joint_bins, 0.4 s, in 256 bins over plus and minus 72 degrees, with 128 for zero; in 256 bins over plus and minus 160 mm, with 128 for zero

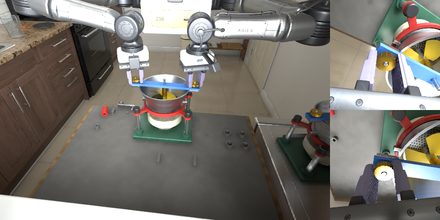R joints 96 35 -104 123 -90 79 -112, 408 -109 221, -1 0 -100, -32 95 0, 27. L joints 85 34 -92 122 85 -89 -73, 406 93 220, 0 0 -100, 31 -95 0, 27. Torso joints 423. Base. Camera 1001 64 549, -79 -9 -61, -12 99 0

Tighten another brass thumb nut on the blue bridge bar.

129 128 128 128 129 128 209 0 130 128 126 128 129 130 48 0 127 128 128 128
